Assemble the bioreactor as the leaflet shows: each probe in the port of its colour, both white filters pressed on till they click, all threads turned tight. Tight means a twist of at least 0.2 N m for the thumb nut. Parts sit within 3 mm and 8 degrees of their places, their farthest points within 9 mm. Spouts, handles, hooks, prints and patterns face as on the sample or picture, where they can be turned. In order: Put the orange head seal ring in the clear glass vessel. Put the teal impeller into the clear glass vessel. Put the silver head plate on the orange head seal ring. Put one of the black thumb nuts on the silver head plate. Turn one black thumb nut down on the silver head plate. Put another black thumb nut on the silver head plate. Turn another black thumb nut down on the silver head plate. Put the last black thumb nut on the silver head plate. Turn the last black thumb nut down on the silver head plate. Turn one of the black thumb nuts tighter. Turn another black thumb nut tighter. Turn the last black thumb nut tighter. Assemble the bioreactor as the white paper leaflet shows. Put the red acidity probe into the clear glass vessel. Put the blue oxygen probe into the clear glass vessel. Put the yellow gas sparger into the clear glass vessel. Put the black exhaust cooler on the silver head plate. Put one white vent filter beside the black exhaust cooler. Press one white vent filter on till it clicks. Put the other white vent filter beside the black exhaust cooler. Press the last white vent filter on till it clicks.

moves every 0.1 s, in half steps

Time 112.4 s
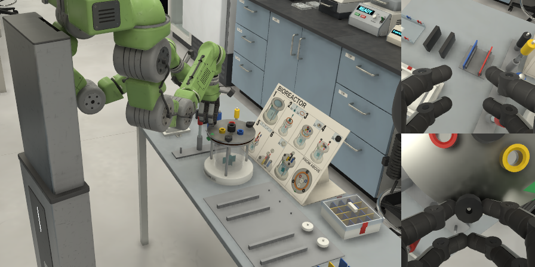C529 R509710653500600500461500408021t518483646i518520646m482505642r482493642e480668585 L495695693543576550576500435032t518524647i518476647m482475647r482524647e407675624

R511500512500616500500
R512500508500614500500
R514500507500614500500e509486505
R516500503500616500500e508492507
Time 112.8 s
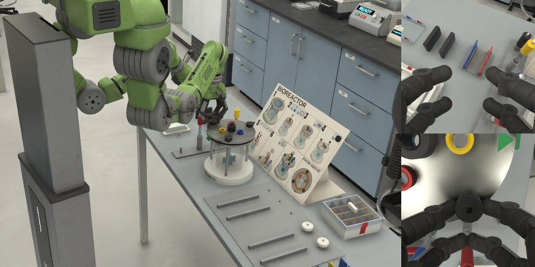C529 R512710656500600500406500467021t519483646i518520646m482505642r482493642e481664587 L495695693543575550576500435032t518524647i518476647m482475647r482524647e407675624

R517500500501616498500e508488503 Le500502500
R516500495501616498500
R516500491502616501500
R515500488502616501500
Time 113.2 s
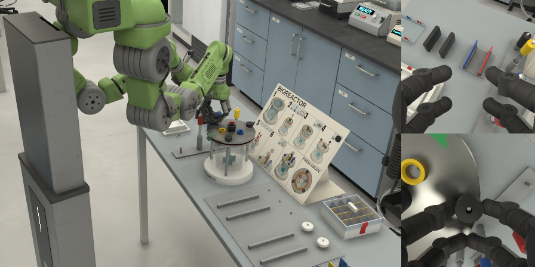C529 R515710655500600501413499549021t519483646i518520646m482505642r482493642e482661586 L495695693543575550576500435032t518524647i518476647m482475647r482524647e407675624

R512500485500616500500
R508500484500616500500
R506500483500616500500
R502500482501616498500
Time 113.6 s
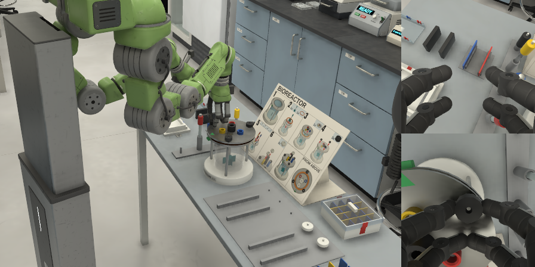C529 R517710652500600500479500598021t519483646i518519646m482505642r482493642e483657584 L495695693543575550576500435032t518524647i518476647m482475647r482524647e407675624

R498500480501616498500e494496485
R494500481500616500500
R491500482500616500500
R488500485500616500500
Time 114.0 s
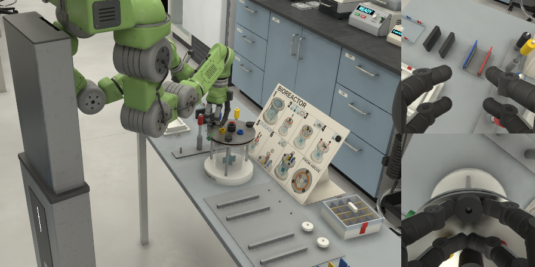C529 R516710648500600500559500581021t519483646i518519646m482505642r482493642e481655580 L495695693543576550576500435032t518524647i518476647m482475647r482524647e407675624

R485500488500616500500
R482500490500616500500
R481500493500616500500
R482500498500616500500e492490497
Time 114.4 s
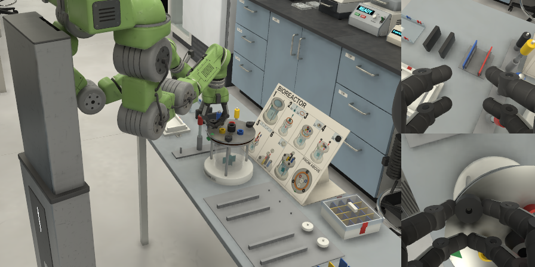C529 R513710647500600500600500509021t518483646i518519646m482505642r482493642e479651578 L495695693543575550576500435032t518524647i518476647m482475647r482524647e407675624

R482500502500616500500
R484500505500612500500
R485500506500592500500
R490500505500566500500
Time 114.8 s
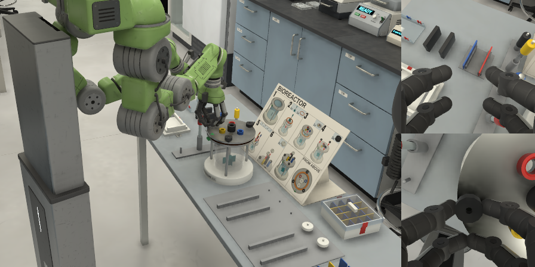C529 R510710648500600500580500441021t518483646i518520646m482505642r482493642e478648578 L495695693543575550576500435032t518524647i518476647m482475647r482524647e407675624

R495500502500534500500i499480492
R498500499500512500500
hold
hold
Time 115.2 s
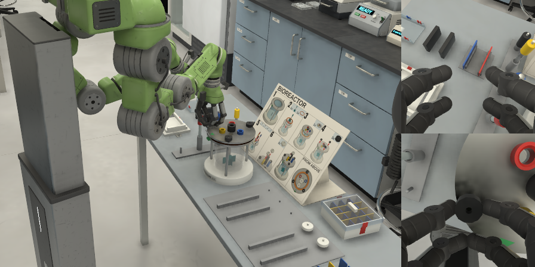C529 R510710648500600500574500433021t518483646i518519646m482505642r482493642e478647578 L495695693543575550576500435032t518524647i518476647m482475647r482524647e407675624

R501496498500496500500t500509497i499485495m500495498r500505498
R503492499500490500500t500503499i500495498m500498499r500502499
R506492500500472500500t500499500i500501500m500501500r500499500
R510492501500452500500i500501500r500499500
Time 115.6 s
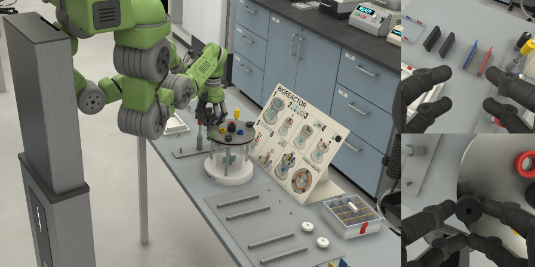C529 R510709648500600499583500444024t518481647i518521646m482506642r482491643e478647578 L495695693543575550576500435032t518524647i518476647m482475647r482524647e407675624

R513494500500422500500t500499500i500501500m500502500r500498500
R512498496500398500500t500498500i500502500m500503500r500498500
R512500496500388500500t500495500i500504500m500507501r500493501e506524502 Le502498501
R511498498500386500500t500495500i500502500m500512503r500490503e507526504 Le500496500
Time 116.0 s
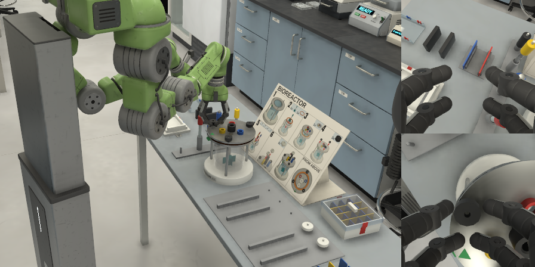C529 R513709648500600499599500513030t518478647i518523646m482510643r482487643e479650579 L495696693543576550576500435032t518524647i518476647m482475647r482524647e407675624

R510498501500384500500t500498500m500512504r500490503
R509498503500384500500m500510503r500492503
R509500505499384502500
R508498507499384502500m500504501r500497501
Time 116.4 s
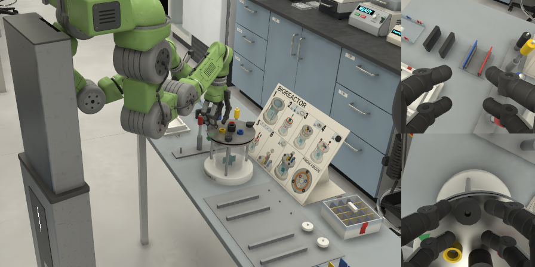C529 R515709650500600499556500583031t518476647i518524646m482522646r482478646e481654581 L495695693543575550576500435032t518524647i518476647m482475647r482524647e407675624

R505498510502384501500
R501498511502386501500
R499500510500386500500
R497498509500384500500
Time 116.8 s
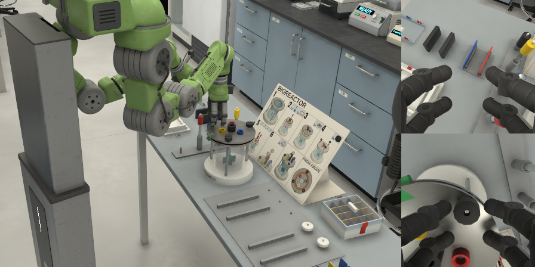C529 R516709652500600500476500597031t518477647i518524646m482523647r482477647e482656583 L495695693543575550576500435032t518524647i518476647m482475647r482524647e407675624

R495498509500384500500
R493498508500386500500
R489500507500384500500
R488498504502384501500
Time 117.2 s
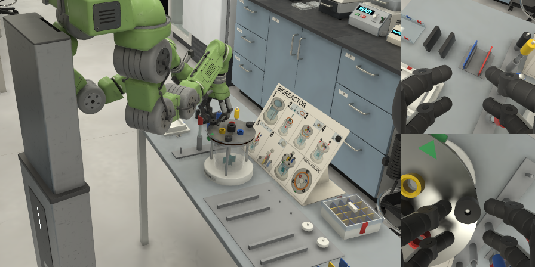C529 R514709654500600500411500546031t518477647i518524646m482523647r482477647e482659585 L495695693543576550576500435032t518524647i518476647m482475647r482524647e407675624

R487498502500384500500
R485498499500386500500
R486498497500386500500
R487500494500386500500
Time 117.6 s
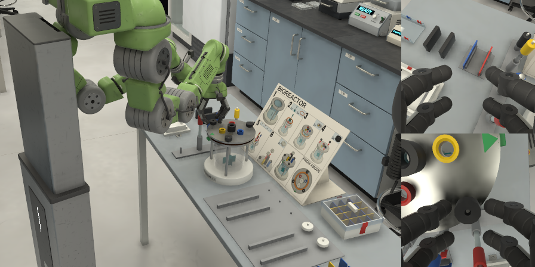C529 R512708655500600500406500465031t518477647i518524646m482523647r482477647e481662586 L495695693543575550576500435032t518524647i518476647m482475647r482524647e407675624

R488500492500384500500
R491500489500384500500
R492498487500384500500
R494498485500386500500
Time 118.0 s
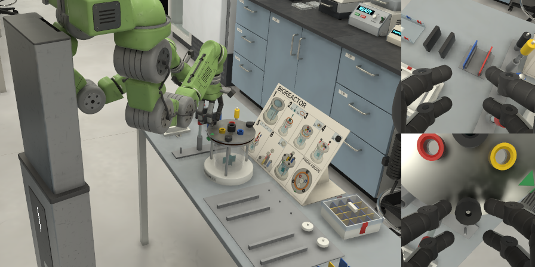C529 R510708653500600500464500407031t518477647i518524646m482523647r482477647e480666585 L495695693543576550576500435032t518524647i518476647m482475647r482524647e407675624

R494498485500386500500
R496500486499390502500
R496502486499410502500
R496502488500434500500
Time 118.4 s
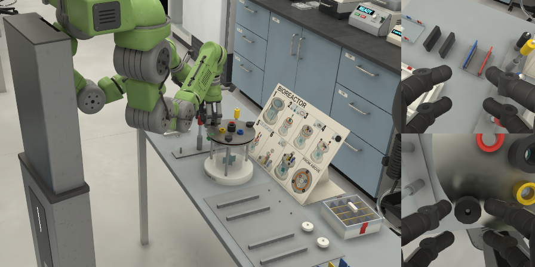C529 R509709650500600500534500406031t518477647i518524646m482523647r482477647e480669583 L495695693543576550576500435032t518524647i518476647m482475647r482524647e407675624

R494500492500464500500
R498500495
hold
hold
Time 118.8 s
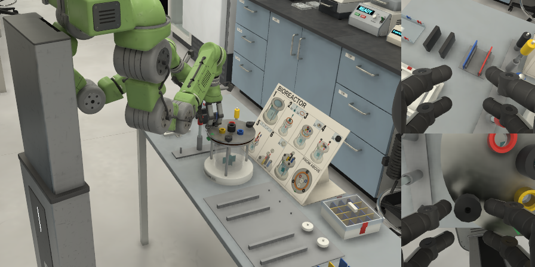C529 R509709649500600500544500410031t518477647i518524646m482523647r482477647e479670583 L495695693543575550576500435032t518524647i518476647m482475647r482524647e407675624

R498498499500504500500t500503500i500498500m500497500r500503500
R498498499500506500500t500505500i500495500m500495500r500505500
R498498499500514500500t500505500m500495500r500505500
R497498501500526500500t500505500i500495500m500495500r500505500
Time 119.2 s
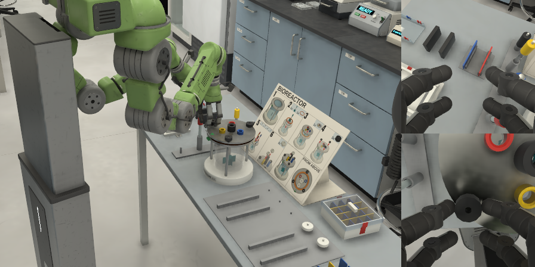C529 R509709650499600499537500407024t518481647i518521647m482519647r482481647e479670583 L495695693543575550576500435032t518524647i518476647m482475647r482524647e407675624

R496500505501550498500t500503499i500496499m500496499r500504499e500502506 Le502498501
R497498508501572498500t500508497i500488496m500490496r500510496
R500498513500596500500t500513494i500481492m500484492r500516492
R503498516502612501500t500514494i500481492m500485493r500515493
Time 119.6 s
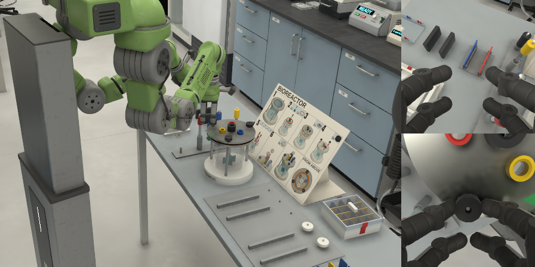C529 R508709652499600499480499402021t518482646i518519646m482507642r482493642e479668584 L495695693543576550576500435032t518524647i518476647m482475647r482524647e407675624

R506498515503618499500t500515494i500480492m500489496r500511496
R509498511501620498500t500514495i500479492r500507498
R511498510500622500500
R514498507500620500500e509484510 Le502498501
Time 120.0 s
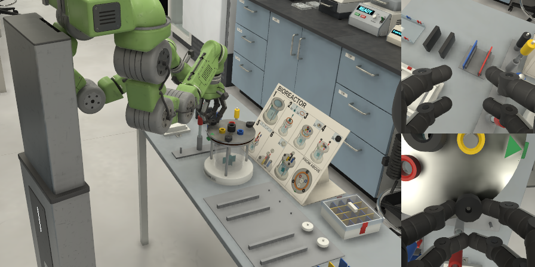C529 R511709655500600500412500453021t518483646i518519646m482506642r482494642e480663586 L495695693543575550576500435032t518524647i518476647m482475647r482524647e407675624

R516498503500620500500
R517498500501620498500
R516498497501620498500
R515498493501622498500t500513495i500481493m500494497
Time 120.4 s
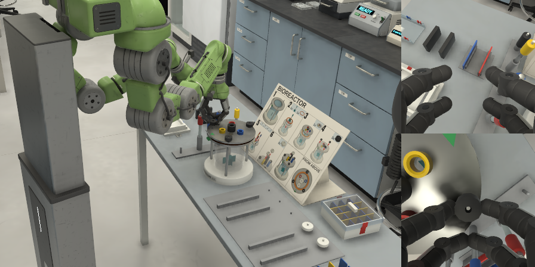C529 R515709655500600500407500538020t518482647i518519646m482506642r482494642e482660587 L495695693543575550576500435032t518524647i518476647m482475647r482524647e407675624

R515498488500622500500
R511498487502620501500i500482493r500506497e505488491
R508498484500620500500m500495498r500506498e501490490 Le504504501
R506498483500620500500r500505498e500490487
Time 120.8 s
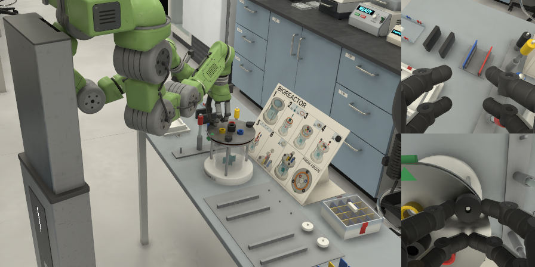C529 R517709653500600500470500595021t518482647i518519646m482506642r482494643e483657585 L495695693543575550576500435032t518524647i518476647m482475647r482524647e407675624

R502498482500620500500i500483494
R498498480501620498500
R494498481501622498500t500512495i499484494m500496498
R491498484500622500500r500504498
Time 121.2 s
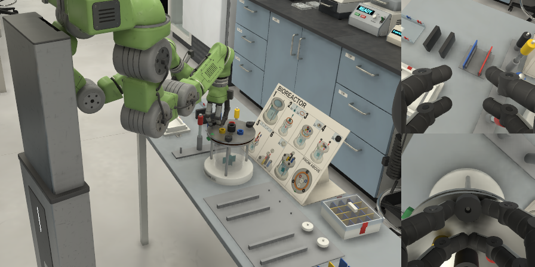C529 R516709649501600500555500584021t518482647i518519646m482506643r482494643e481654581 L495695693543575550576500435032t518524647i518476647m482475647r482524647e406674624

R487498487500620500500i499485494
R485498488500620500500
R482498492500622500500t501514494i499483493m500494497r500506497e491490490
R480498495500622500500t501515494i499482493m500493497r500507497
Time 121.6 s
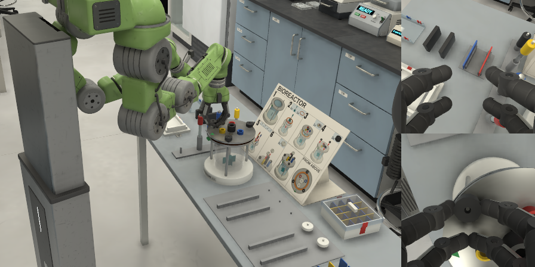C529 R513709647500600500599500512021t518482646i518518646m482506642r482494642e479651578 L495695693543575550576500435032t518524647i518476647m482475647r482524647e407674624

R481498500500622500500i499481493r500508497
R482498502500616500500t500515494i499481492m500492496e494488500
R486498504500594500500i499481492e495498502
R490498503500566500500i499481492r500507496e497500503
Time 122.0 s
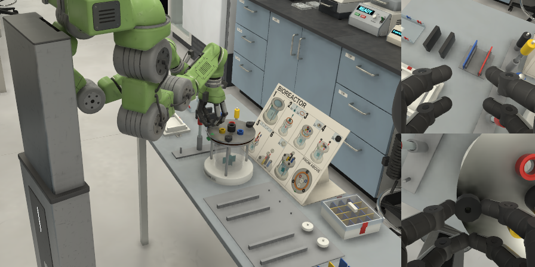C529 R510709648500600500580500441021t518482646i518519646m482506642r482494643e478649578 L495695693543576550576500435032t518524647i518476647m482475647r482524647e407675624

R496498501500536500500
Ri499481493m500493497
R499498497
hold
Rt500511496i499485495m500494498r500506498
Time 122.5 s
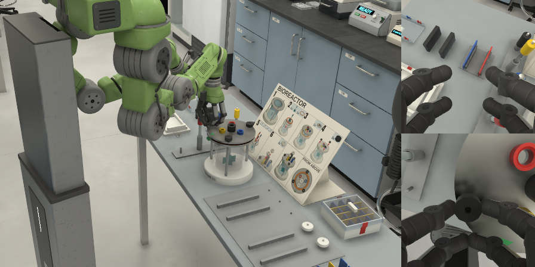C529 R510709648499600500574500433021t518482646i518519646m482506643r482494642e478648578 L495695693543575550576500435032t518524647i518476647m482475647r482524647e407675624

R501498498500496500500t500504499i500495498m500498499r500502499
R503498499500490500500t500499500i500501500m500501500r500499500
R506496500501474498500t500499500i500501500r500499500
R508496501501452498500t500498500i500501500m500502500r500498500
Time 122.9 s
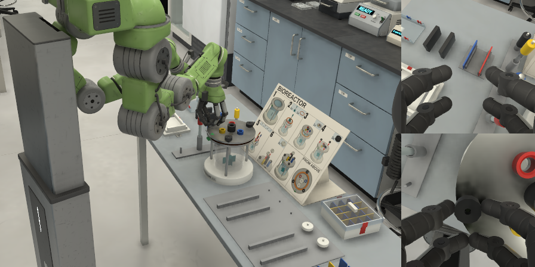C529 R511709648500600500583500444025t518480647i518521647m482508643r482493643e478648579 L495695693543575550576500435032t518524647i518476647m482475647r482524647e407675624

R511496499500422500500t500498500i500502500m500502500r500498500
R512498496499398502500t500496500i500504500m500507501r500493501
R512498496500388500500t500498500i500503500m500511502r500489502
R509500499502386501500t500499500i500501500m500512503r500488503
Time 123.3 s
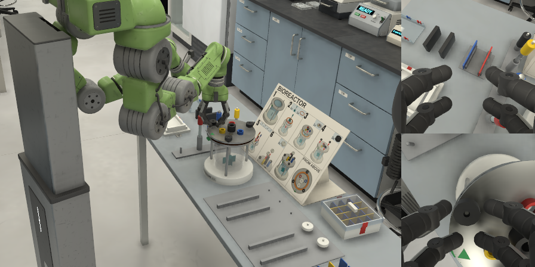C529 R513709648500600499599500513031t518477647i518524647m482516644r482485644e479651579 L495695693543576550576500435032t518524647i518476647m482475647r482524647e407675624

R510500501500384500500e508524507 Le502498501
R509498503500384500500m500505502r500494502
R509498505500384500500m500503501
R508498509500386500500
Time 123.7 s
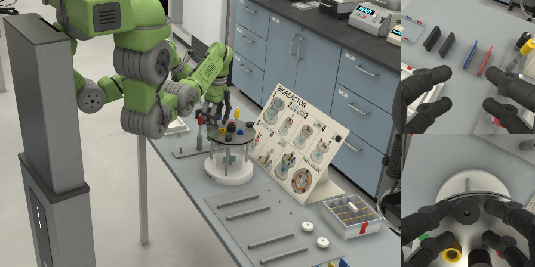C529 R515709650501600500556500583031t518477647i518523647m482522647r482477646e481655581 L495695693543575550576500435032t518524647i518476647m482475647r482524647e407674624

R503500510500386500500
R501498509500384500500
R499498508500384500500
R497498509500384500500
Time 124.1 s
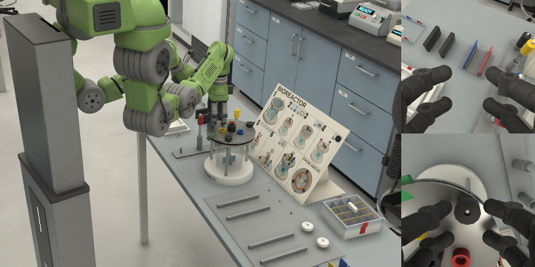C529 R516709652501600500476500597031t518477647i518523647m482523647r482477647e482657583 L495695693543575550576500435032t518524647i518476647m482475647r482524647e406674624

R494500511500384500500
R493500508500384500500
R489498507500386500500
R488498504500386500500
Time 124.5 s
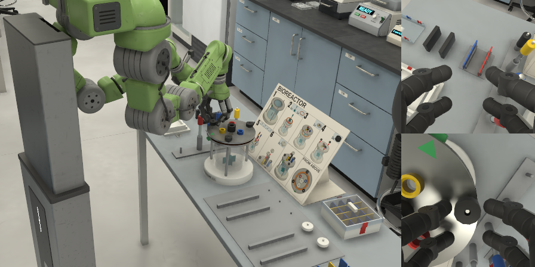C529 R514709654500600500411500546031t518477647i518523647m482523647r482477647e482660585 L495695693543576550576500435032t518524647i518476647m482475647r482524647e406674624

R487498502500386500500
R485498499500384500500
R487498495500384500500
R487500494500386500500
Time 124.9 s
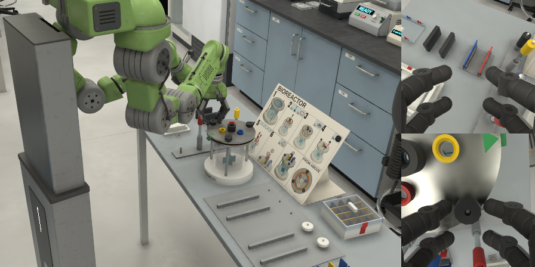C529 R512709654500600500406500465031t518477647i518523647m482523647r482477647e481663586 L495695693543575550576500435032t518524647i518476647m482475647r482524647e406674624

R490500492500386500500
R491498490500384500500
R492498487500384500500
R493500485500384500500
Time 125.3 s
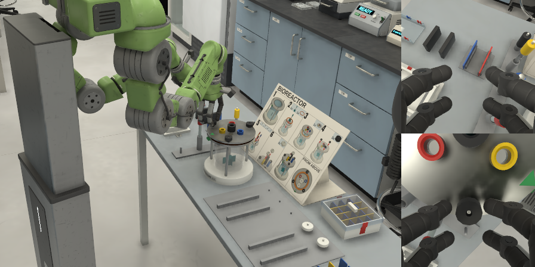C529 R510709653500600500464500407031t518477647i518523647m482523647r482477647e480667585 L495695693543576550576500435032t518524647i518476647m482475647r482524647e406674624

R494500485500384500500
R496500486500390500500
R496500486498410499500
R496502486498436499500
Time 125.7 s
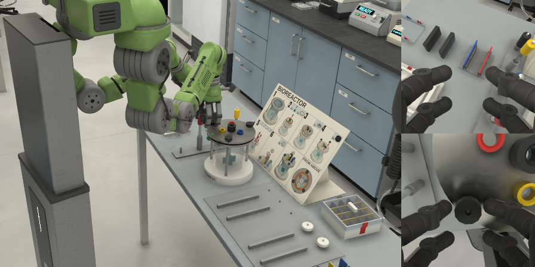C529 R509709650500600500535500406031t518477647i518523647m482523647r482477647e480670583 L495695693543576550576500435032t518524647i518476647m482475647r482524647e406674624

R496502492500466500500
hold
R499498497
hold
Rt500504500i500497500m500497500r500503500
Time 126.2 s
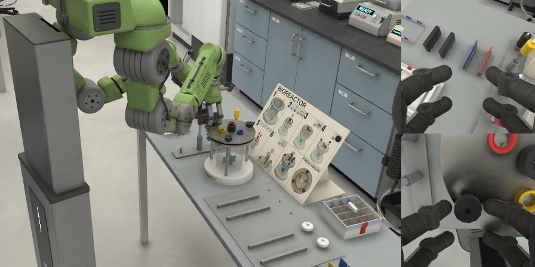C529 R509709650500600500543500410030t518477647i518523647m482523647r482477647e479671583 L495695693543575550576500435032t518524647i518476647m482475647r482524647e406674624

R499498497500502500500t500506500i500495500m500495500r500505500
R498498499500506500500t500506500i500495500m500495500r500505500
R498498499500514500500t500501500i500495500m500495500r500505500
R497498501500526500500t500505498i500493498m500494498r500506498
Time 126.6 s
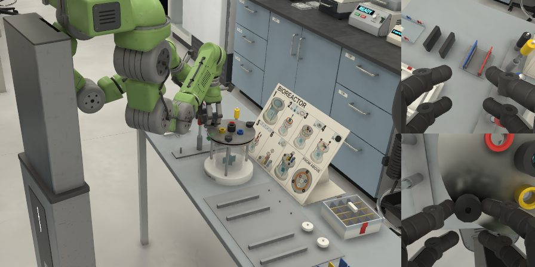C529 R509709650500600500537500407024t518480647i518520647m482517647r482483647e479671583 L495695693543575550576500435032t518524647i518476647m482475647r482524647e406674624

R498498506500548500500t500511495i500486494m500488495r500512495
R497500509500572500500t500516493i500480491m500483492r500517492
R500498513502596501500t500514494i500481492m500487494r500513494
R501498515502612501500t500515495i500479492m500492497r500508497
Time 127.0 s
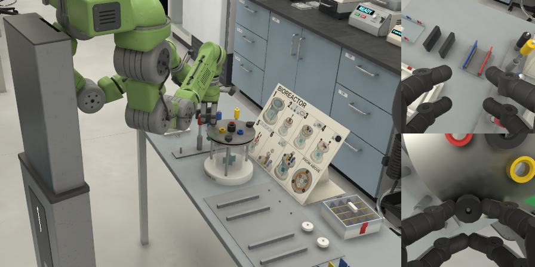C529 R509710652499600500480500402021t518483646i518519646m482506642r482494642e479668584 L495695693543576550576500435032t518524647i518476647m482475647r482524647e406674624

R506498515500618500500
R508498513501620498500
R511498510501622498500
R512498508500620500500t501513495i500480493m500495498r500505498
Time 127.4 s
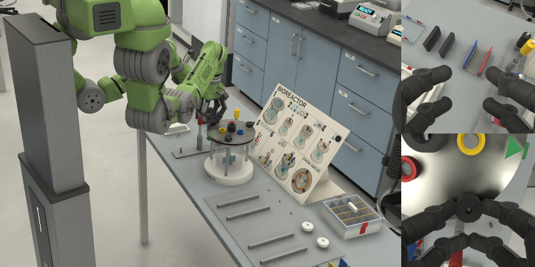C529 R511709655500600500412500453020t518483647i518519646m482506642r482494642e480663586 L495695693543575550576500435032t518524647i518476647m482475647r482524647e407674624

R515498505500620500500t501512495i500482493m500496498r500504498
R516498501501620498500t500511496i500484494m500498499r500502499
R516498497501620498500t500510496
R515498493502620501500i500485495m500499500r500501500
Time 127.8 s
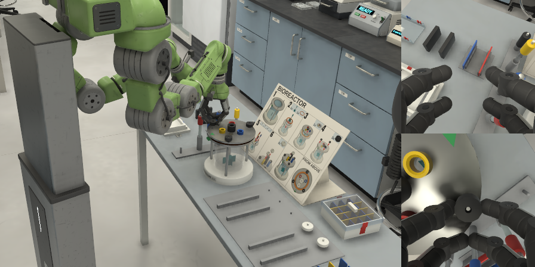C529 R515709655500600500407500537021t519482647i518519646m482507642r482493642e482658586 L495695693543575550576500435032t518524647i518476647m482475647r482524647e407674624

R514498490502622501500
R513498487500622500500t500512496i500484494m500497499r500503499
R510498484500622500500
R507498481500620500500
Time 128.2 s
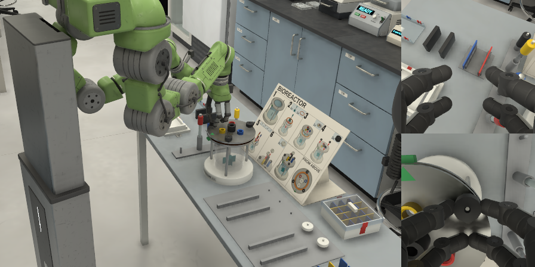C529 R517709653500600500470500595021t519482647i518518646m482507643r482493643e482654584 L495695693543575550576500435032t518524647i518476647m482475647r482524647e406674624

R503498480501620498500i500486495m500498499r500502499
R498498480500620500500t500511496i500487495m500499499r500501499
R494498481500622500500t500510496i500488496
R491500482500620500500m500501500r500499500
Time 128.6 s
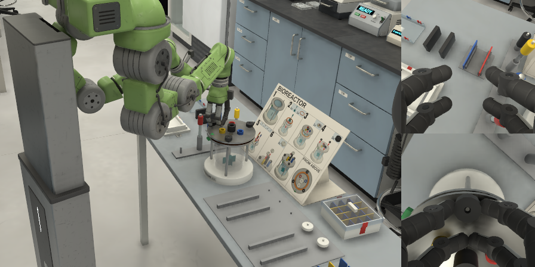C529 R516709649500600500554500584021t519481647i518518646m482507642r482493642e481651581 L495695693543575550576500435032t518524647i518476647m482475647r482524647e407674624

R488500485500620500500t500511496i500487496m500499500r500501500
R485498488500622500500t500514495i500483494m500495498r500505498
R482498492500622500500t500516494i500481493m500492497r500508497
R480500495500622500500r500507497
